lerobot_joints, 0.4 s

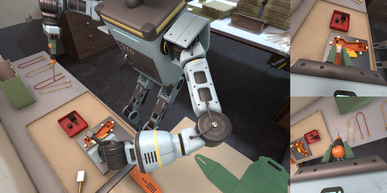R joints 125 78 -81 138 -90 88 -110, 391 -304 269, 34 7 -94, -13 -98 -12, 32. L joints 87 54 -81 95 -58 50 -72, 497 162 72, 0 -78 -62, -100 0 0, 19. Torso joints 424. Base. Camera 606 555 712, -50 -49 -71, -70 71 1
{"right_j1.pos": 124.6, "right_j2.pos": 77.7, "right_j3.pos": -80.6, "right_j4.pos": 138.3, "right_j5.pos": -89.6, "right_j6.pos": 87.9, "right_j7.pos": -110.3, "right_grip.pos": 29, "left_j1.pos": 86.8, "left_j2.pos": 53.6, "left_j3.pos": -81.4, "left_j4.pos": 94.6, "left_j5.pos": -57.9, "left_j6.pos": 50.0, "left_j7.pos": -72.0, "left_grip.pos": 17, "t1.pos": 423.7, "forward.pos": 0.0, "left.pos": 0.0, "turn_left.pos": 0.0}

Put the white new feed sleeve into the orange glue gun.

{"right_j1.pos": 124.6, "right_j2.pos": 77.7, "right_j3.pos": -80.5, "right_j4.pos": 138.3, "right_j5.pos": -89.6, "right_j6.pos": 87.9, "right_j7.pos": -110.3, "right_grip.pos": 1, "left_j1.pos": 85.5, "left_j2.pos": 53.5, "left_j3.pos": -81.4, "left_j4.pos": 93.9, "left_j5.pos": -57.8, "left_j6.pos": 49.5, "left_j7.pos": -73.3, "left_grip.pos": 13, "t1.pos": 423.7, "forward.pos": -0.1, "left.pos": -0.1, "turn_left.pos": 0.0}
